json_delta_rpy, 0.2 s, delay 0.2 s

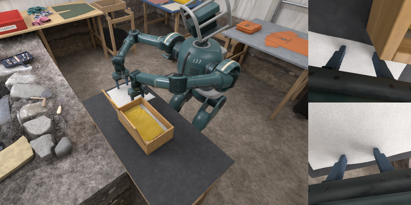R 401 -344 14, 0 0 -100, 100 -3 0, 62. L 404 -137 14, 1 -1 -100, 100 -3 1, 62. Base. Camera 824 592 837, -43 -56 -71, -79 61 0

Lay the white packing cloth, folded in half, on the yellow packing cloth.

{"right": {"position": {"x": -0.1, "y": -0.5, "z": 1.7}, "rotation": {"roll": -0.2, "pitch": 0.0, "yaw": 0.0}, "grip": 0.48}, "left": {"position": {"x": 0.2, "y": 1.6, "z": 0.7}, "rotation": {"roll": -0.1, "pitch": 0.2, "yaw": 0.1}, "grip": 0.48}}
